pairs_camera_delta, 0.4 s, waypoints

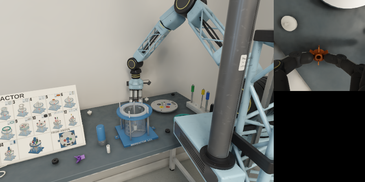R 0 75 1190, 4 94 35, -9 35 -93, 23, tips 0 -25 158, 30 114 165, 0 20 160, -30 113 167. Base. Camera 535, -4 -93 -37

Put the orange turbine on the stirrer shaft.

position x=+12 y=-80 z=-77 rotation rx=+0.1 ry=-0.3 rz=-0.1 grip=-15 thumb thumb_x=+0 thumb_y=+2 thumb_z=-1 index index_x=+0 index_y=-3 index_z=+2 middle middle_x=+0 middle_y=-4 middle_z=-2 ring ring_x=+0 ring_y=+3 ring_z=-3
